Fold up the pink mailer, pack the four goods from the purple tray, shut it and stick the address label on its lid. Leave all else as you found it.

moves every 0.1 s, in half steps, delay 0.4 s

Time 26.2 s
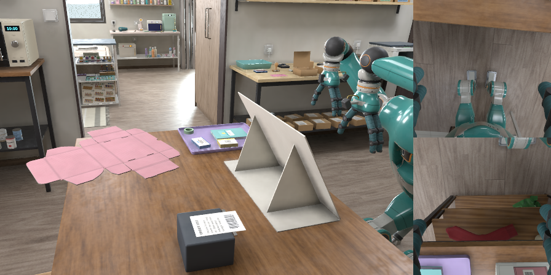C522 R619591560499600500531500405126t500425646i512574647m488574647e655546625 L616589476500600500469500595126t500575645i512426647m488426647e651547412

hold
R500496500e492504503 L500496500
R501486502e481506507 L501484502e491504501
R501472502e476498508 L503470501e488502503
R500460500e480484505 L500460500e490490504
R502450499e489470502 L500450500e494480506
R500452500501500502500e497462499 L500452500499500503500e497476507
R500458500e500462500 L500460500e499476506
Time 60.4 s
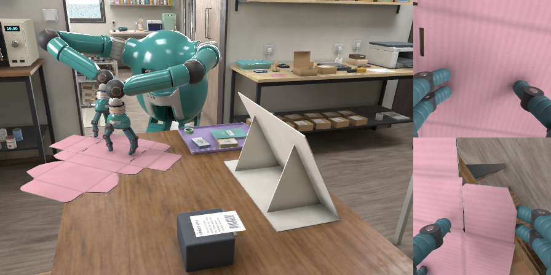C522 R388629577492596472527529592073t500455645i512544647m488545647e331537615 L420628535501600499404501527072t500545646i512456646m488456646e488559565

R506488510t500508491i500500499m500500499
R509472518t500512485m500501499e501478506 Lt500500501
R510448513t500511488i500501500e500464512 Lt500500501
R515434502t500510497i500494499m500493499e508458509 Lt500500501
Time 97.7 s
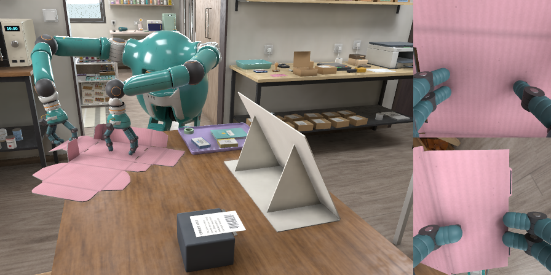C522 R357634559523597493407524527041t500471628i512529631m488529631e322545626 L420628536501600499404501526073t500545645i512455647m488456647e488560565

R500506496
R502494496
R506474494t500497502 Lt500504501
R509460492t500498501
R515458491t500500499
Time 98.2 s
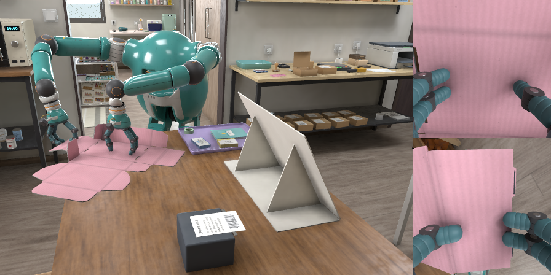C522 R357634559523597493407525527041t500471629i512529631m488529631e322545625 L420628536501600499403501526073t500545645i512455646m488456646e488560565

R524462490t500501499
R530468488
R527478486
R515490491
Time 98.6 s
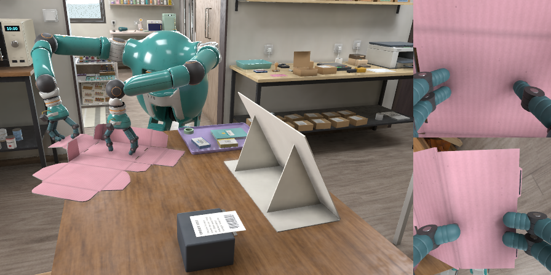C522 R359629558523597493407524527043t500468631i512529631m488529631e322542626 L420628536501600499403501526073t500545646i512455646m488456646e488560565

R492490498501500497500
R467476504499500491500e484488531
R447492509498500489500e478496540
R436534514498500489500e477516535
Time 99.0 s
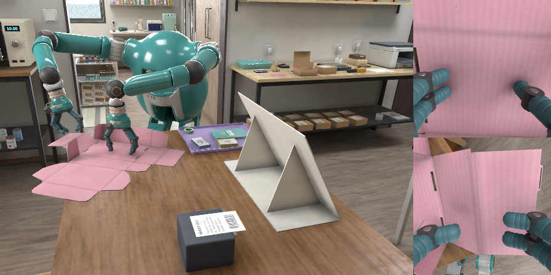C522 R365621556523597493407524527043t500469630i512529631m488529631e323539624 L420628536501600499403501526073t500545646i512455646m488456646e488560565

R444572511497500492500e484528519
R465584505499500498500e497534499
R493566497502500503500
R512536493503500505500
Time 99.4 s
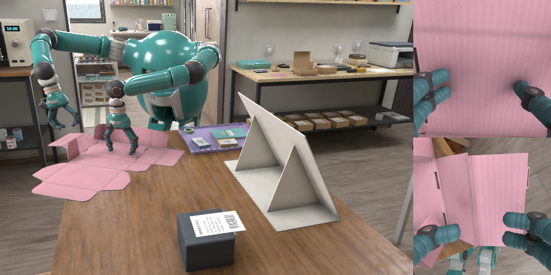C522 R360617558528596492408529527043t500469630i512529631m488529631e321538629 L420628536501600499403501526073t500545646i512455646m488456646e488560565

R521514489501500506500
R526506489503500508500
R520506490t500501500
R510506494501500502500
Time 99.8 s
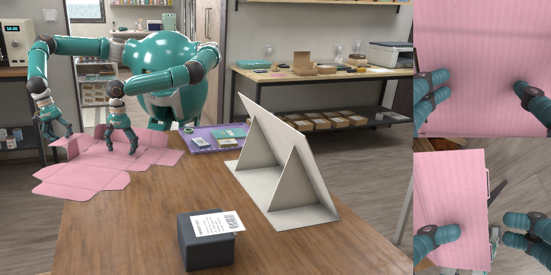C522 R352632560530595492409531526043t500469630i512529631m488529631e319545630 L420628536501600499403501526073t500545646i512455646m488456646e488560565

R506504494t500499501
hold
Ri500497499m500496499 Lt500504500
R496500498t500497501i500496498 Lm500505502
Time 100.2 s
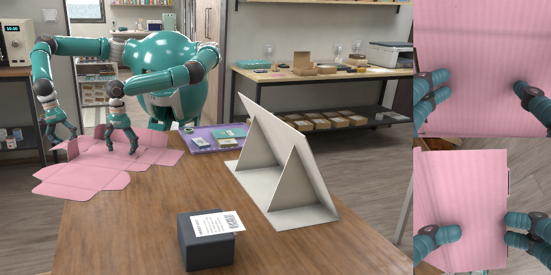C522 R356633559525596493407526527043t500471629i512531631m488531631e321544626 L420628536501600499404501526072t500545646i512455646m488455646e488560565

R482496502t500497502m500495498
R476500503501500502500
R479508501502500503500i500499500m500499500
R487510498502500503500t500501500i500501501m500501501
R493508497t500501499m500502501 Lt500504501
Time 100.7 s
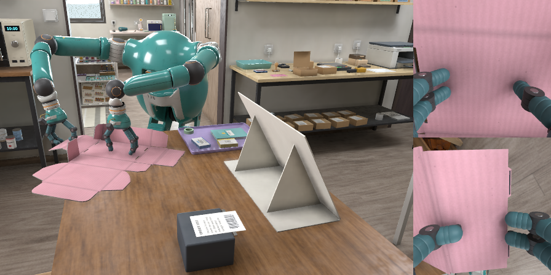C522 R356633559525596492407526527043t500471629i512530631m488531631e321544627 L420628536501600499403501526073t500545645i512455646m488455646e488560565

hold
hold
Lt500504502
hold
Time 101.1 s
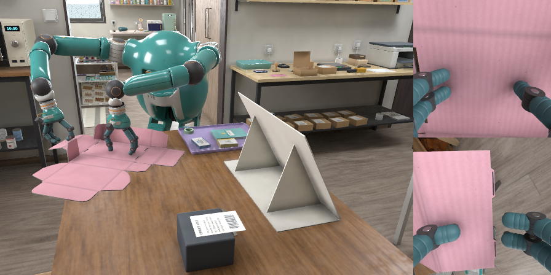C522 R353633560524597493407525527042t500469630i512528630m488528630e321544628 L420628536501600499404501526073t500545645i512455646m488456646e487560565

R501504494
R509506492
R518510491 Lt500504501
R523510491
R520510490
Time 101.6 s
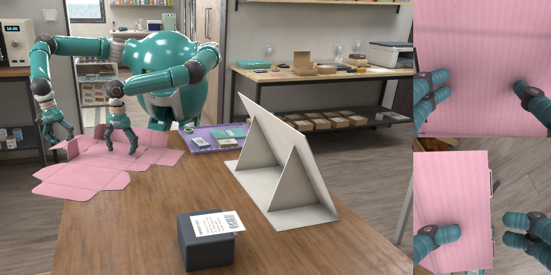C522 R352633560523597493407524527042t500470629i512529631m488529631e321544628 L420628536501600499403501526072t500545645i512455646m488455647e487560565

R512508493t500499501
Rt500498502 Lm500506502
Rt500497503
Rt500496503
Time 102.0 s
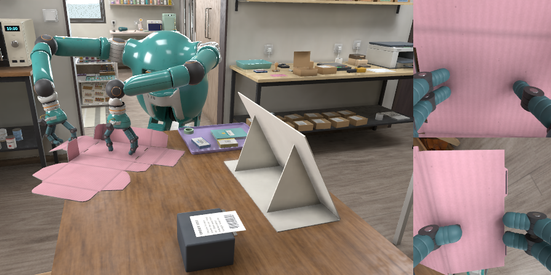C522 R356634559523597493407524527041t500471628i512529631m488529631e322545626 L420628536501600499403501526072t500545646i512455646m488455647e488560565

R502508496
R507508496t500495503
R510506494 Lm500506501
R512490493t500494504
R512472493m500499500
R514462492
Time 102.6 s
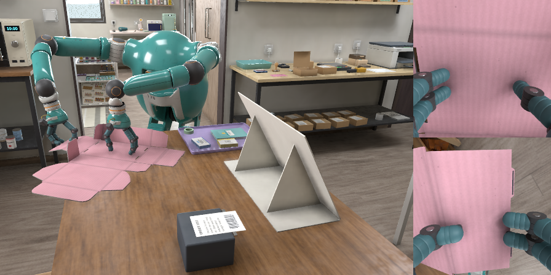C522 R357634559524597493407525527040t500472628i512529631m488529631e322545626 L420628536501600499403501526072t500545646i512455646m488455647e488560565

R518462491t500502499e504478495
R524466490t500503498e509480492 Lt500504500
R528474488e512484488
R520486490
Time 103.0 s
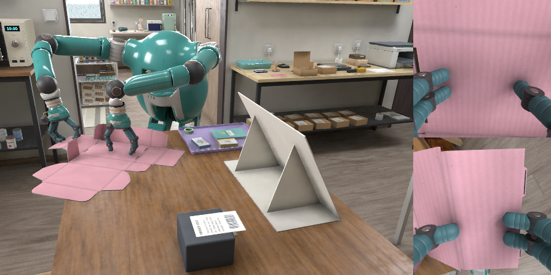C522 R360631558524597493407525527045t500467632i512529631m488529631e322544625 L420628536501600499403501526073t500545646i512455646m488456646e488560565

R504492495t500501499 Lm500505502
R479478501500500496500 Lt500503501i500500501
R458468507499500491500
R439504512497500488500
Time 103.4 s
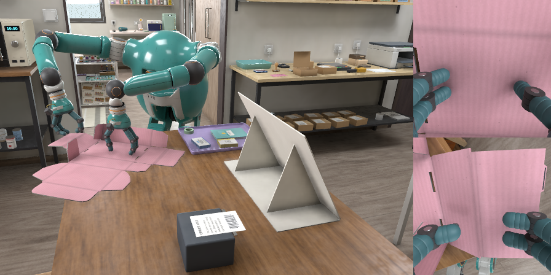C522 R366622556523597493407524527043t500469630i512529631m488529631e324539624 L420628536501600499403501526073t500546645i512455646m488456646e488560565

R433554513497500488500
R451582509 Lt500503502i500501500
R479582501501500502500
R506554494501500506500
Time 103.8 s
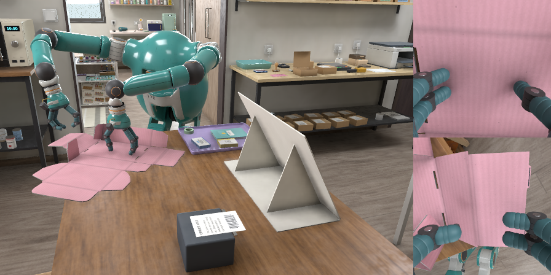C522 R360617558527596492408529527042t500470629i512529631m488529631e322538628 L420628536501600499404501526073t500545645i512455647m488456646e487560565

R518524491503502508500e512496478
R526508489503500508500 Li500502500
R523506488501500506500 Lt500504501i500501500
R514506492
